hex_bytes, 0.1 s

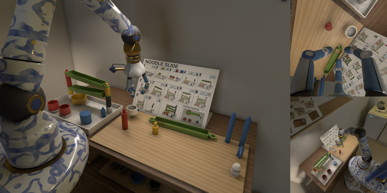R -40 359 775, 5 99 13, 50 -14 85, 37, tips 0 -27 146, 23 13 146, -23 13 146. Base. Camera 554, 0 44 90, 100 0 0

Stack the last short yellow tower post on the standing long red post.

6E17D98447D87F97FCBA6800800800800800800800800800800800800
